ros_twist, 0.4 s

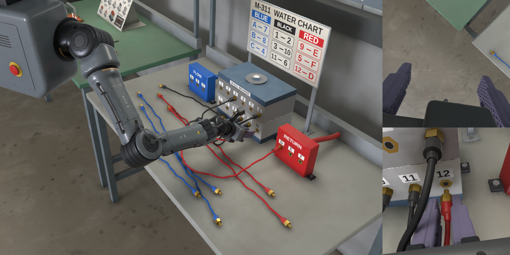R 416 -636 850, 77 -37 -52, -44 -90 0, 18. L 534 396 1315, 0 0 -100, 0 -100 0, 94. Base. Camera -763 -975 1771, 72 36 -59, 44 -90 -1

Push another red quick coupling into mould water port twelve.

right_twist: {linear: {x: 0.024, y: -0.010, z: 0.004}, angular: {x: 0.00, y: 0.00, z: -0.02}}
right_gripper: {position: 0.000}
left_twist: {linear: {x: 0.000, y: 0.000, z: 0.000}, angular: {x: 0.00, y: 0.00, z: 0.00}}
left_gripper: {position: 0.094}
cmd_vel: {linear: {x: 0.000, y: 0.000}, angular: {z: 0.000}}
